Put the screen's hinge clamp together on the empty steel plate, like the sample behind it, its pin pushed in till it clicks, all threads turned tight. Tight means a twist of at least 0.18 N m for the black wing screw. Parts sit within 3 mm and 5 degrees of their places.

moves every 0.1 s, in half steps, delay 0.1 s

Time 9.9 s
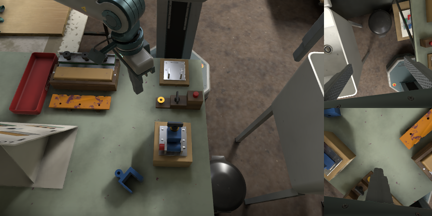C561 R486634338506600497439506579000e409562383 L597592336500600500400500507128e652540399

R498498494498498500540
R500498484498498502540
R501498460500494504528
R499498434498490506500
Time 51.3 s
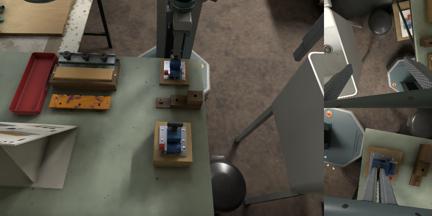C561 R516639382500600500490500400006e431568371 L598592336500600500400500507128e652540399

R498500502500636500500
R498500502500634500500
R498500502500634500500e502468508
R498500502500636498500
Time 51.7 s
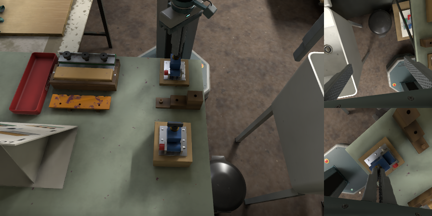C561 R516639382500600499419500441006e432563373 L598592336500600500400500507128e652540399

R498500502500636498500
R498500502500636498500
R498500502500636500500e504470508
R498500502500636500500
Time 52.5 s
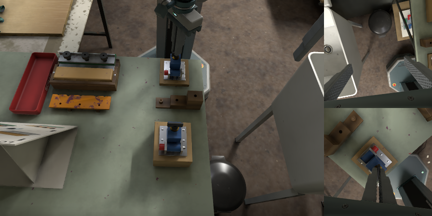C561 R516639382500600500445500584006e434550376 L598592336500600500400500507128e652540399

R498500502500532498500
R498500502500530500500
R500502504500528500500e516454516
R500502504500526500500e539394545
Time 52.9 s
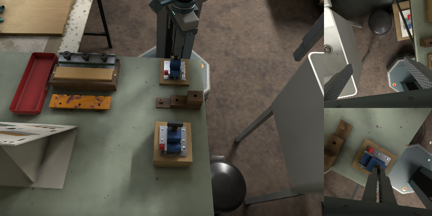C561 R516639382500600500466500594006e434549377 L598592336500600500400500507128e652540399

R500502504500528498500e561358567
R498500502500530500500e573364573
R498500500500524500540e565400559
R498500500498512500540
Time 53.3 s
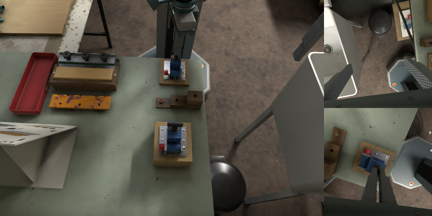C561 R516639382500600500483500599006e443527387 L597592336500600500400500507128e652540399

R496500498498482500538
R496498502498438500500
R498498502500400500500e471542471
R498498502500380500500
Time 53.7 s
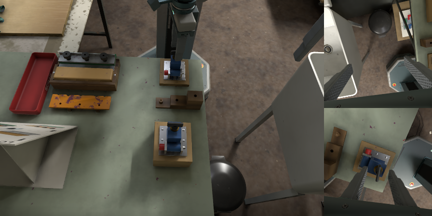C561 R516639382500600500474500597052e446522390 L598592336500600500400500507128e652540399

R498498502500376500500
R498498502500374500500e471552469
R498498502500374500500
R500498502500374500500
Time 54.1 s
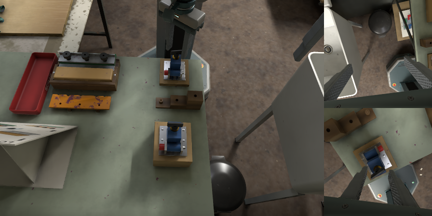C561 R516639382500600500415500552052e441531385 L598592336500600500400500507128e652540399

R498500502498376500500e480548478
R498500502498376500500
R498498502500374500500
R498498504500374500500e486542482
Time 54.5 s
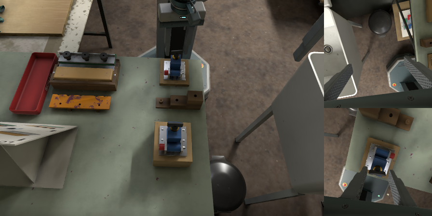C561 R516639382500600500403500476052e437540381 L598592336500600500400500507128e652540399

R498498502500374500500
R498498502498374500500
R498500502500390500460
R498500502500420500460e496522492
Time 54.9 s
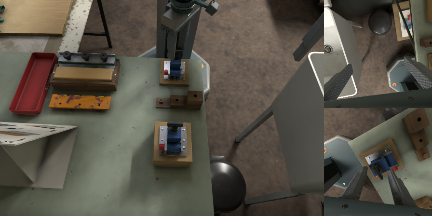C561 R516639382500600500449500414052e434547378 L598592336500600500400500507128e652540399

R498500502500458500462
R498498502498494500500
R500498502500534500500
R500498502500580500500
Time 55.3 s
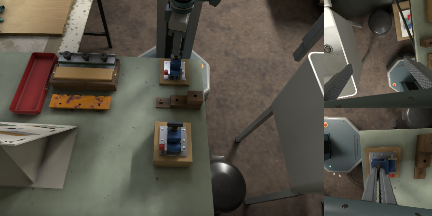C561 R515639382500600500481500402006e433549377 L598592336500600500400500507128e652540399

R498498502500616500500
R498500502500634500500e514458516
R498500502500640500500
R498500500500642500500
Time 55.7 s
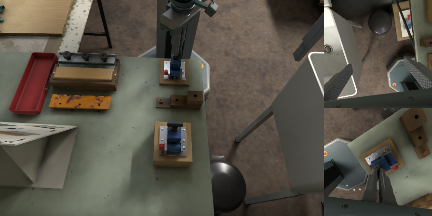C561 R516639382500600500428500431006e435545379 L598592336500600500400500507128e652540399

R498500500500644500500
R498500500500644500500e522454522
R498500500498644500500
R496500500498644500500
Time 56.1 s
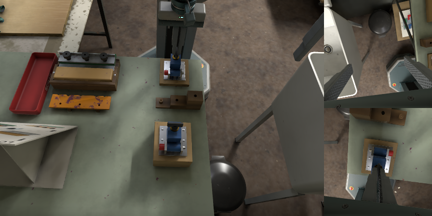C561 R516639382500600501401500513006e438536382 L598592336500600500400500507128e652540399

R496500500498642500500e532448529
R496500500500642500500
R498500502500632500500e539446533
R498500502500602500500e547444537
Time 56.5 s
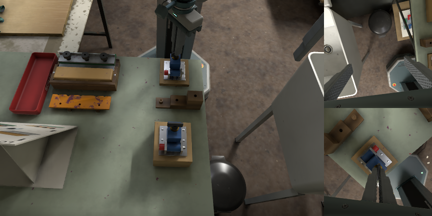C561 R516639382500600500448500585006e444527388 L598592336500600500400500507128e652540399

R496500502498566500540e557438545
R496500502498534500540
R498498502498512500531
hold
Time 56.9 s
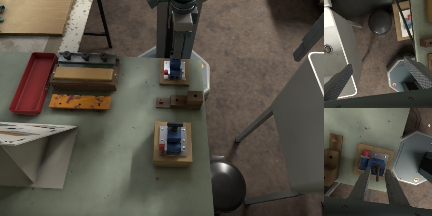C561 R515639382500600500495500600046e452516395 L598592336500600500400500507128e652540399

R498498500500500500500
hold
hold
hold
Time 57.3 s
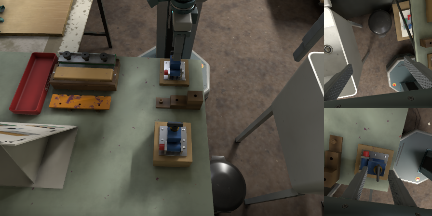C561 R515639382500600500496500600051e452516395 L597592336500600500400500507128e652540399

R498500504500450500500e482520484
R498500504500402500500
R498500502500368500500
R498498500500360500500e453562457
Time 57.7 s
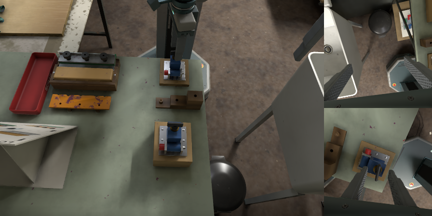C561 R516639382500600500470500595051e450519393 L598592336500600500400500507128e652540399

R498498502500360500500
R500498502500360500500e465556465
R500498504500360500500
R498498502500358500500
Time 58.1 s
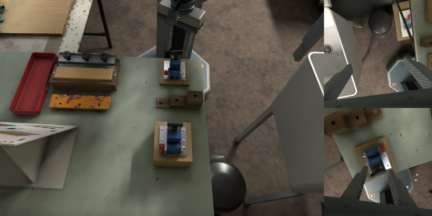C561 R516639382500600500408500538051e442529386 L597592336500600500400500507128e652540399

R498500502500358500500e474554472
R498500502498358500500
R498498502498360500500
R500498502500360500500e484548478
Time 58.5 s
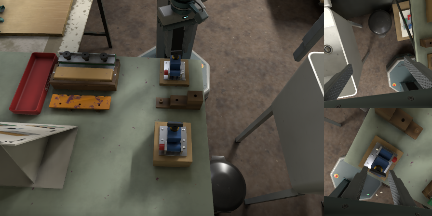C561 R515639382500600500412500452051e437539381 L597592336500600500400500507128e652540399

R498498502500360500500
R498500502500358500500
R498500502498358500500e490544484
R498500502498358500500
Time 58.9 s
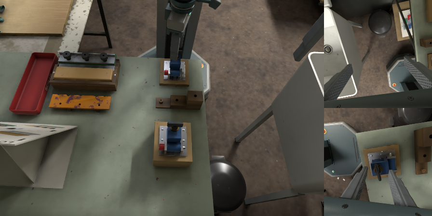C561 R515639382500600500481500402051e434547378 L598592336500600500400500507128e652540399

R500498502498360500500
R498498504500360500500e494538488
R498498502500362500500
R498498502500364500500
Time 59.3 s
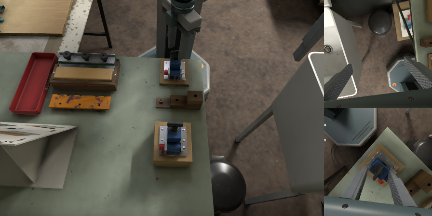C561 R516639382500600500564500423051e433555375 L598592336500600500400500507128e652540399

R498500502500364500500e496540488
R498498502498364500500
R498498502498366500500
R500498502498366500500e498530492
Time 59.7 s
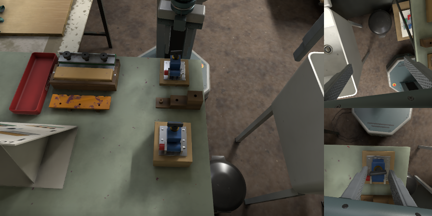C561 R515639382500600500600500498051e432561373 L598592336500600500400500507128e652540399

R500500502500366500500
R498498502500366500460
R498498502500388500460
R498498502500422500464e498518496
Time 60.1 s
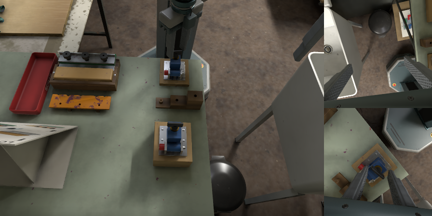C561 R516639382500600500568500573036e432567372 L598592336500600500400500507128e652540399

R498500502500464500500
R498500502500500500500
R498500502500544500500
R498500502500588500500
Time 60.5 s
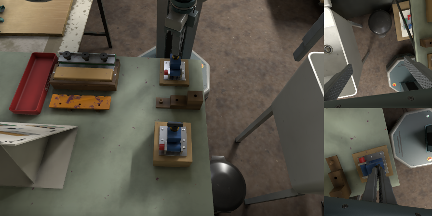C561 R515639382500600500542500591006e431568371 L597592336500600500400500507128e652540399

R498500502500618500500e500474506
R498500502500634500500
R498500502500638500500
R498500502500640500500e504470508
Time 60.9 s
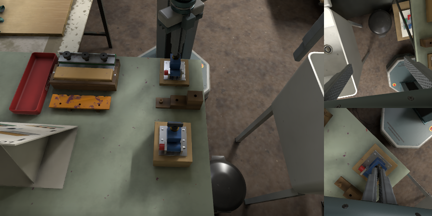C561 R515639382500600500588500548006e431564372 L598592336500600500400500507128e652540399

R498500502500640500500
R498500502500640500500e506464510
R498500502500640500500
R498500502500640500500
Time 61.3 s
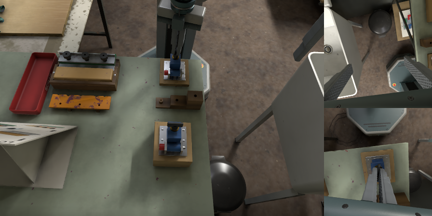C561 R516639382500600500593500463006e432558374 L598592336500600500400500507128e652540399

R498500502500640500500e508464512
R498500502500640500500
R498500502500640500500
R498500502500642500500e510462514
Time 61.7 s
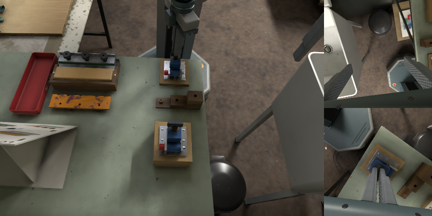C561 R516639382500600500531500405006e433551376 L598592336500600500400500507128e652540399

R498500502500642500500
R498500502500640500500e514458516
R498500502500640500500
R498500502500640500500e518456518
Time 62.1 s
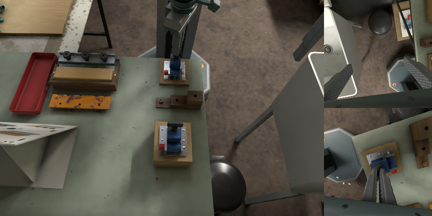C561 R516639382500600500446500416006e435544379 L598592336500600500400500507128e652540399

R498500502500640500500
R498500502500640500500e522452522
R498500502500640500500
R498500502500640500500
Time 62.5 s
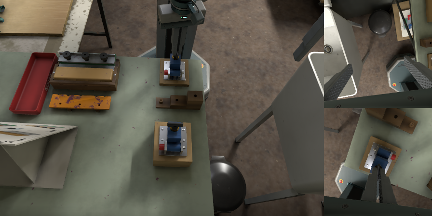C561 R516639382500600500401500487006e439535383 L598592336500600500400500507128e652540399

R498500502500640500500e532450527
R498500502500640500500
R498500502500640500500
R498500502500640500500e547446537
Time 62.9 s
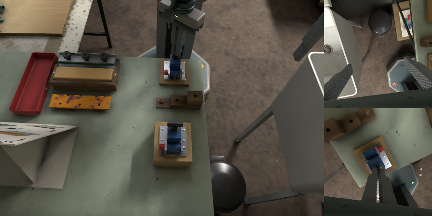C561 R515639382500600500427500568006e444526388 L597592336500600500400500507128e652540399

R498500502500620500500
R498500502498580500500e549454535
R498500502498540500540e540468527
R498500502498516500540
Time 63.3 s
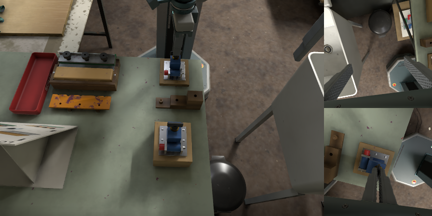C561 R516639382500600500492500600006e452517395 L598592336500600500400500507128e652540399

R498500502500504500538
hold
hold
hold
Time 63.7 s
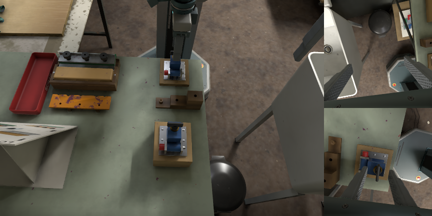C561 R515639382500600500499500600052e454514397 L598592336500600500400500507128e652540399

hold
hold
R500498502500452500500
R498498502500404500500e461542465
R498500502500370500500
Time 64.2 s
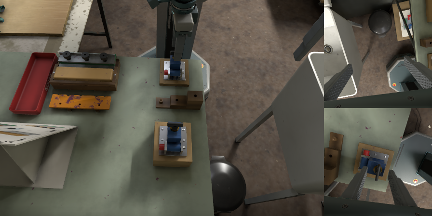C561 R516639382500600500483500598052e454515396 L598592336500600500400500507128e652540399

R498500502500362500500
R500498502500362500500e457560459
R498498502500362500500
R498498502500360500500e465556467
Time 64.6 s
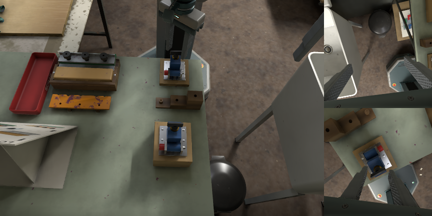C561 R516639382500600500414500552052e445525388 L597592336500600500400500507128e652540399

R498500502500360500500
R498500502500360500500e474552472
R498500502500362500500
R498498502500362500500
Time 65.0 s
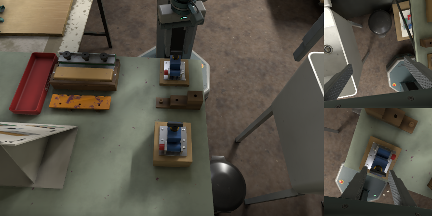C561 R515639382500600500406500467052e439535383 L597592336500600500400500507128e652540399

R500498502500360500500e480550478
R500498502500360500500
R500498502498360500500e486544482
R498498502498360500500
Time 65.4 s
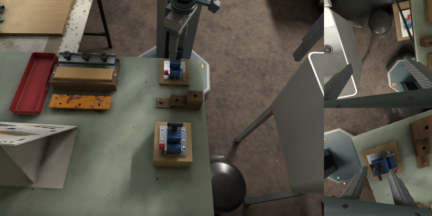C561 R516639382500600500465500406052e436544379 L598592336500600500400500507128e652540399

R498500502500360500500e488542484
R498500502500362500500
R498498502500362500500e492540486
R498498504500360500500
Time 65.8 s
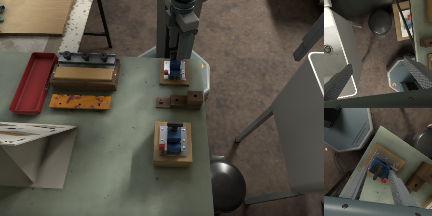C561 R516639382500600500549500413052e433551376 L597592336500600500400500507128e652540399

R498498502500360500500e494538488
R498500502498360500500
R498500502498360500500e494536490
R500498502500360500500
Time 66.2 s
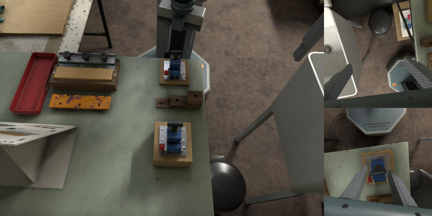C561 R515639382500600500598500482052e432558374 L598592336500600500400500507128e652540399

R500498502500362500500e496536490
R498498502500362500500
R498498502500366500460e496528494
R498500502500396500460
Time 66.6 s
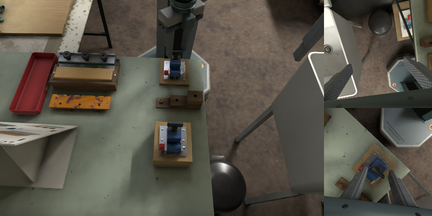C561 R516639382500600500577500564052e432564372 L598592336500600500400500507128e652540399

R500498502500436500460
R498498502500480500477
R498498502500516500500
R498500502500564500500
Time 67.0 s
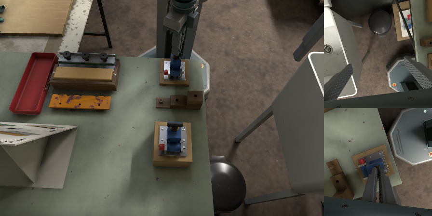C561 R516639382500600500550500587006e432567372 L598592336500600500400500507128e652540399

R498500502500604500500
R498500502500630500500e500474506
R498500502500638500500
R498500502500638500500e502464510
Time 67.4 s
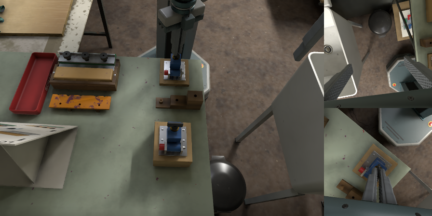C561 R516639382500600500592500540006e432564372 L598592336500600500400500507128e652540399

R498500502498638500500
R498500502498638500500
R498500500500638500500e506466510
R498500500500640500500
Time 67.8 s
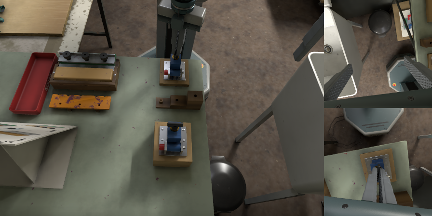C561 R516639382500600500590500456006e432558374 L598592336500600500400500507128e652540399

R496500500500640500500
R496500502500638500500e508466512
R498500502500638500500
R498500502500638500500
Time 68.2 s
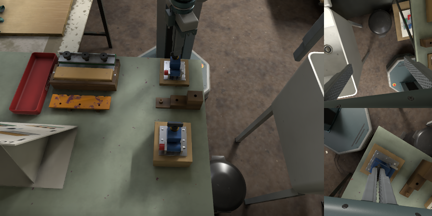C561 R516639382500600500525500403006e433551376 L598592336500600500400500507128e652540399

R498500502500638500500e514460514
R498500502500638500500
R498500502500640500500e518456518
R498500504500640500500
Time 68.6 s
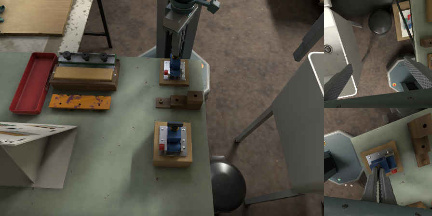C561 R516639382500600500442500418006e435544379 L597592336500600500400500507128e652540399

R498500504500638500500e522454520
R498500504500638500500
R498500502500638500500e526452522
R498500502500640500500
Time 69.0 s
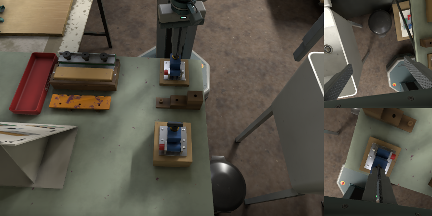C561 R516639382500600500400500492006e439535383 L597592336500600500400500507128e652540399

R498500502500638500500e534450529
R498500502500638500500
R498500502500638500500e543446535
R500500502500638500500
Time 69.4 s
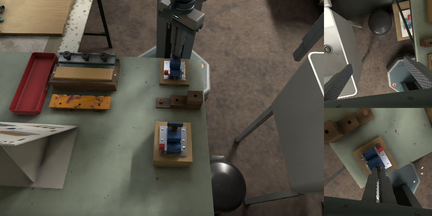C561 R515639382500600500429500571006e444526388 L597592336500600500400500507128e652540399

R500500502500632500500
R500500502500598500500e551454535
R498500502498560500540e545462533
R498500500498526500540
